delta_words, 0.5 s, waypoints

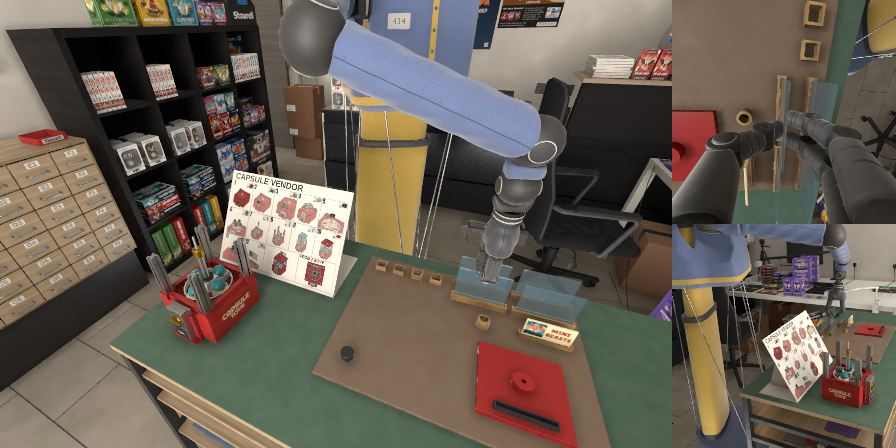R 365 533 571, 5 99 11, 39 -12 91, 0, tips 0 -10 175, 15 10 177, -15 10 177. Base. Camera 650, -1 55 84, 100 2 0

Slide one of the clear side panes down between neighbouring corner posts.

R left 33 up 69 away 1 cw 2 open 1t500528484i500478489m500478489 B500500500
